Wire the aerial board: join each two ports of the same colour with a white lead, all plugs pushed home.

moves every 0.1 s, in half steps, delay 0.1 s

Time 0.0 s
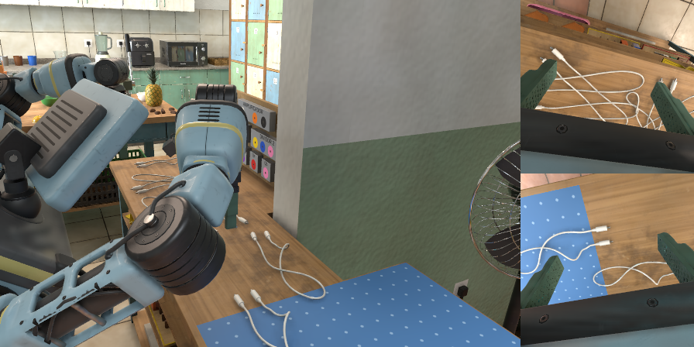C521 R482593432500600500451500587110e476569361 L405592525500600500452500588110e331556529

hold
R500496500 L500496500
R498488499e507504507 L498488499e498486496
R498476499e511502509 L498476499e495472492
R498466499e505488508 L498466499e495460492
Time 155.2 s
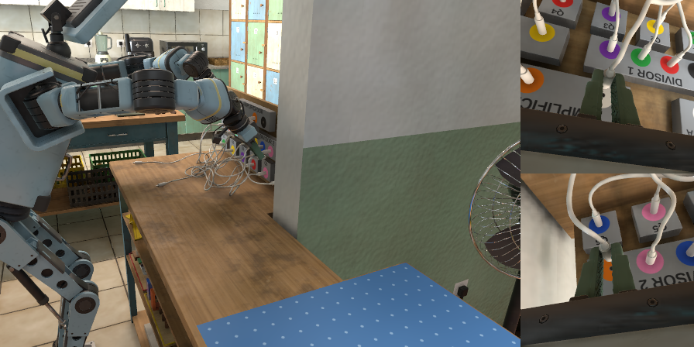C521 R507608572551582526455500589011e440544492 L476586636551582525455500590011e384550667

R507498504
hold
hold
hold
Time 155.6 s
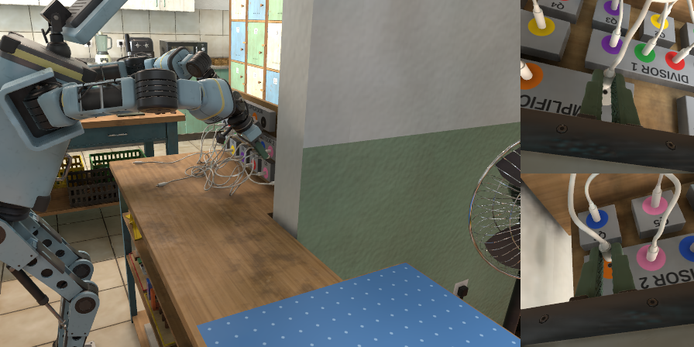C521 R508608573551582526455500589011e441544495 L477586637552582525456501590011e385550665

hold
R515502502500502500500 L510504511499500502500e500494496
R527504503499502502500 L518506521498502503500
R527504505 L519504519
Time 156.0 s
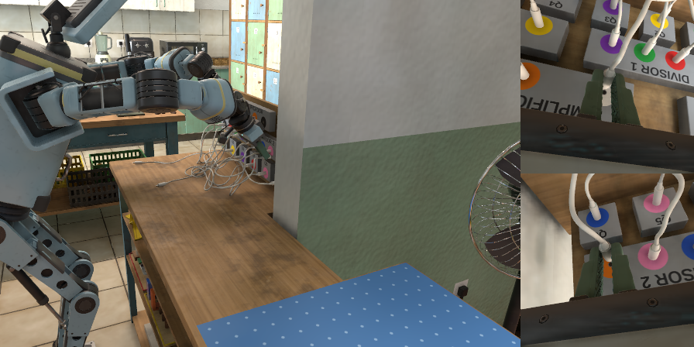C521 R511608573551582525456500590011e441544496 L479586638551583524456501590011e385550665

R519504507 L517504511
R515500507 L515498507
R513498506 L513498506
R515498507 L513500506
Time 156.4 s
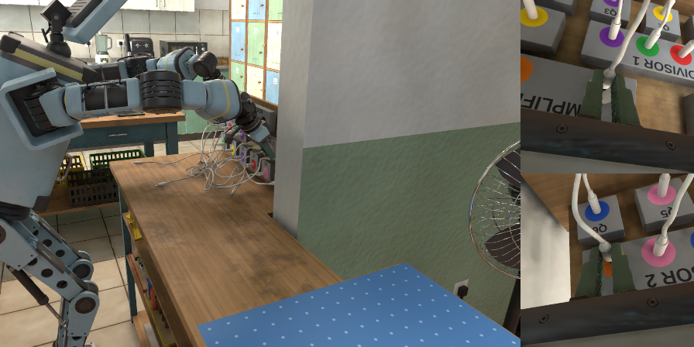C521 R515609575551583525456500590011e443545500 L482587641550583523457501590011e386550662

R516500508 L516500508
R521502508 L520502510
R526502511 L524502510501500498500
R528502513 L528502513
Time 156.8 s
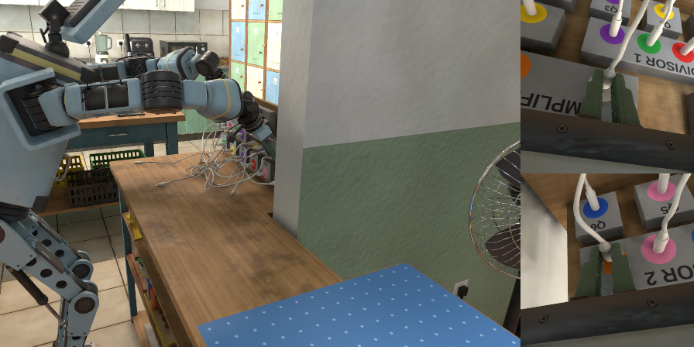C521 R516609576549583525456500590011e443546503 L484586642549584523457500590011e387551659

R530502512 L529502514
R526502511
R522500509 L521502511
R510500504 L511502505
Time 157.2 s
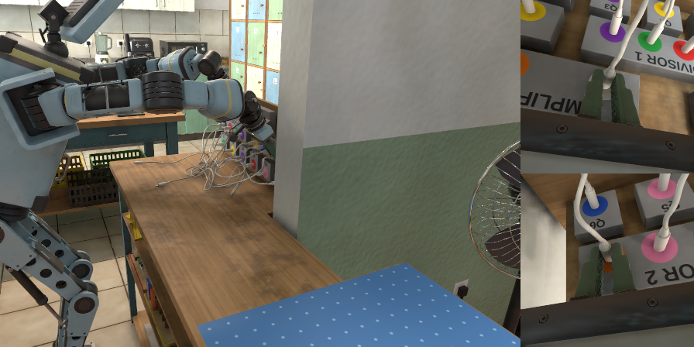C521 R517609576549584524456500590011e444547505 L485586642548585523457500590011e388551656

R498500499 L500502500
R497500498e496490488 L497502498
hold
hold
